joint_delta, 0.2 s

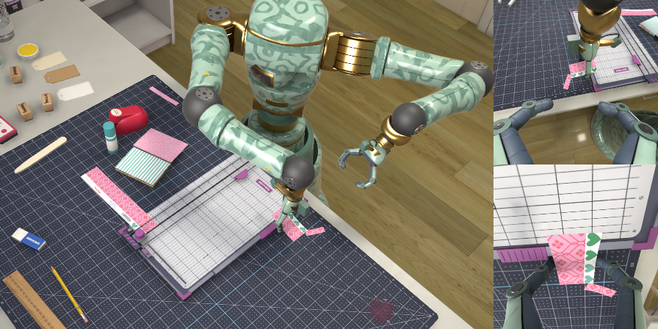R joints 103 -1 -94 68 93 -86 -76, 459 89 775, 0 1 -100, -82 58 1, 44, tips 0 -28 97, 0 27 97. L joints 132 84 -109 128 -75 53 -98, 399 192 889, 46 -54 -71, -76 -64 0, 42, tips 0 27 84, 0 -26 85. Torso joints 192. Camera 1195 85 1838, -63 -9 -77, -20 98 5

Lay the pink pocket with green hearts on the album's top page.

R499499499497500499495496t500501500i500498500 L500500500500500500500501t500500500i500500500
